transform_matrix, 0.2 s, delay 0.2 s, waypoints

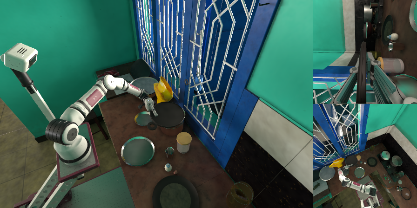R 724 73 995, -3 -100 0, -2 0 -100, 7. Camera 403 -694 1880, 29 67 -68, 90 -43 -4
matrix: -0.999 -0.018 -0.034 0.724 0.034 0.003 -0.999 0.073 0.019 -1.000 -0.003 0.995; gripper: 0.007

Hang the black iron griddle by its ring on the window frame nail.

matrix: -0.996 -0.076 -0.044 0.715 0.048 -0.049 -0.998 0.037 0.074 -0.996 0.053 1.088; gripper: 0.000
